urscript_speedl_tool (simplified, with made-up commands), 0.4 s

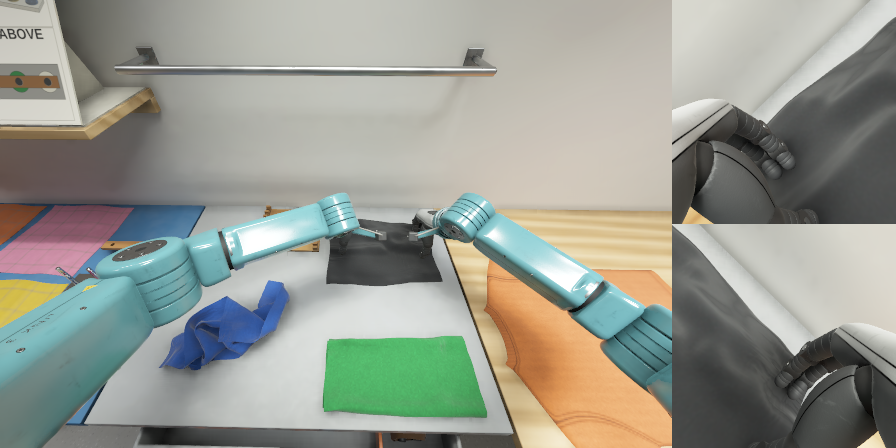R 216 509 439, 0 100 1, 1 -1 100, 53, tips 15 13 124, 21 81 125, 4 81 125. L 17 511 444, 0 100 2, -1 2 -100, 40, tips 15 -20 124, 21 -74 125, 4 -76 125. Base. Head 0 45. Camera 1292, 0 71 71, 100 0 0

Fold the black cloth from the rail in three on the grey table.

right: speedl(in_tool([0.001, 0.011, 0.000, 0.00, 0.00, 0.00]), a=5)
right: rq_move(131)
right: set_thumb([0.001, 0.000, 0.000])
right: set_index([0.000, -0.003, 0.000])
right: set_middle([0.000, -0.005, 0.000])
left: speedl(in_tool([0.000, 0.000, 0.000, 0.00, 0.00, 0.00]), a=5)
left: rq_move(142)
left: set_thumb([0.000, 0.014, 0.002])
left: set_index([0.000, -0.010, 0.002])
left: set_middle([0.000, -0.003, 0.002])
set_base([0.000, 0.000, 0.000])
set_head([0.00, 0.00])
